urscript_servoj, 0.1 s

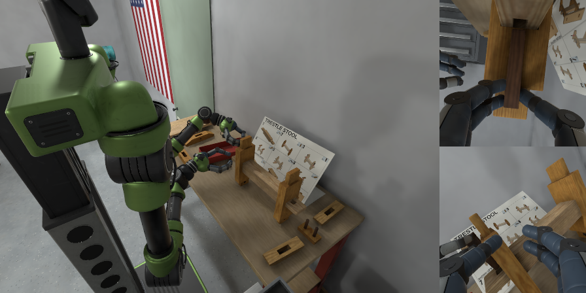R joints -60 -14 115 -107 -48 -157, 454 -16 228, 89 -45 4, -38 -80 -46, 26, tips 0 -22 146, 12 21 147, -12 21 147. L joints 5 11 109 59 -69 -150, 566 44 243, -3 -96 -29, 100 -3 -2, 12, tips 0 14 144, 12 -15 146, -12 -15 146. Torso joints 592. Base. Camera 19 -649 833, 43 70 -57, 84 -54 -2
servoj([-1.0387, -0.2509, 2.0044, -1.8611, -0.8355, -2.7319]) # right
rq_move(203) # right
set_thumb([0.000, -0.022, 0.146]) # right
set_index([0.012, 0.021, 0.147]) # right
set_middle([-0.012, 0.021, 0.147]) # right
servoj([0.0909, 0.1874, 1.9073, 1.0322, -1.2065, -2.6232]) # left
rq_move(232) # left
set_thumb([0.000, 0.014, 0.144]) # left
set_index([0.012, -0.015, 0.146]) # left
set_middle([-0.012, -0.015, 0.146]) # left
set_torso([0.592])
set_base([0.000, 0.000, 0.0000])

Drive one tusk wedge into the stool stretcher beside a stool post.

servoj([-1.0385, -0.2509, 2.0045, -1.8615, -0.8356, -2.7310]) # right
set_thumb([0.000, -0.023, 0.146]) # right
servoj([0.0900, 0.1831, 1.8922, 1.0300, -1.2006, -2.6418]) # left
rq_move(255) # left
set_thumb([0.000, -0.010, 0.132]) # left
set_index([0.012, 0.009, 0.136]) # left
set_middle([-0.012, 0.007, 0.136]) # left
set_base([0.000, 0.000, 0.0001])
